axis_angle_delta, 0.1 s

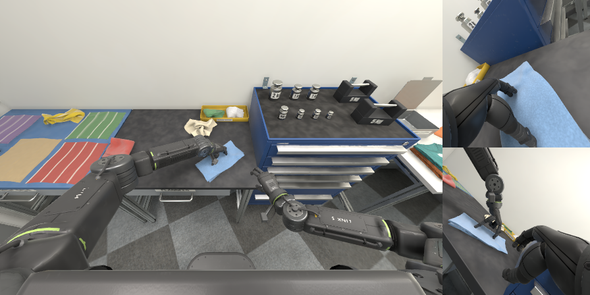R 419 -144 892, 54 20 -82, 77 28 57, 42, tips 13 12 104, 20 67 105, 6 67 105, -8 34 55, -18 34 49. L 582 9 817, 0 0 -100, -73 68 0, 81, tips 12 9 104, 20 -87 105, 5 -88 105, -8 -34 56, -18 -33 50. Base. Head 0 50. Camera 130 -1 1448, 64 0 -77, 0 -100 0

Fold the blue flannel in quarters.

right position: 0.0 0.0 0.0; gripper: 4.2; thumb: 0.0 0.0 0.0; index: 0.0 0.0 0.0; middle: 0.0 0.0 0.0; ring: 0.0 0.1 0.0; little: 0.0 0.0 0.0
left position: -0.1 0.0 -0.2; rotation: 0.01 0.01 1.00 7.0; thumb: 0.1 0.3 -0.2; index: 0.0 -0.3 -0.2; middle: -0.1 -0.2 -0.1; ring: 0.0 0.0 0.0; little: 0.0 0.0 0.0
base: 0.0 0.0 0.0
head: 0.1 0.0
